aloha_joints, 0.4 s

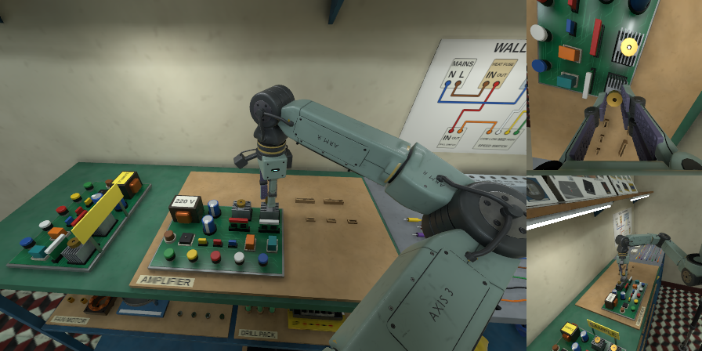R joints 56 103 -72 111 -71 101 -46, 659 16 107, 0 0 -100, 97 26 0, 22. Torso joints 583. Base. Head 4 38. Camera 242 6 505, 79 5 -62, 7 -100 0
[0.973, 1.799, -1.265, 1.941, -1.245, 1.760, -0.802, 0.19, 0.583, 0.000, 0.000, 0.000, 0.068, 0.663]

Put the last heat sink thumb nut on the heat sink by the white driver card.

[0.973, 1.794, -1.274, 1.945, -1.255, 1.755, -0.805, 0.10, 0.583, 0.000, 0.000, 0.000, 0.068, 0.663]
